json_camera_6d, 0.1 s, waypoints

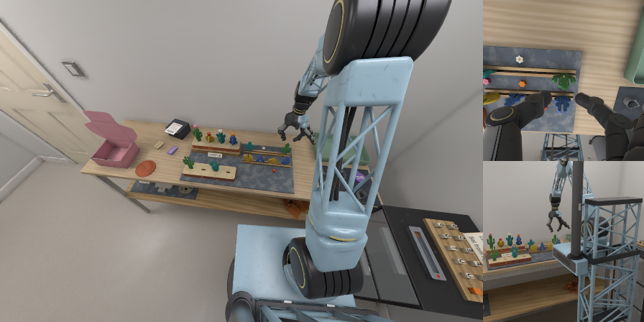R 274 -130 910, 0 60 80, 99 11 -7, 38, tips 0 -31 176, 30 124 157, 0 30 178, -30 124 157. Camera 1650, 0 -59 -81
{"arm": {"position": [0.274, -0.130, 0.910], "rotation": [0.130, -0.796, 0.591, 0.991, 0.107, -0.074], "gripper": 0.038, "thumb": [0.000, -0.031, 0.176], "index": [0.030, 0.124, 0.157], "middle": [0.000, 0.030, 0.178], "ring": [-0.030, 0.124, 0.157]}}

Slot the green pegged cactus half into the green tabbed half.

{"arm": {"position": [0.276, -0.125, 0.918], "rotation": [0.126, -0.800, 0.587, 0.992, 0.101, -0.076], "gripper": 0.038, "thumb": [0.000, -0.032, 0.176], "index": [0.030, 0.124, 0.158], "middle": [0.000, 0.029, 0.178], "ring": [-0.030, 0.124, 0.158]}}
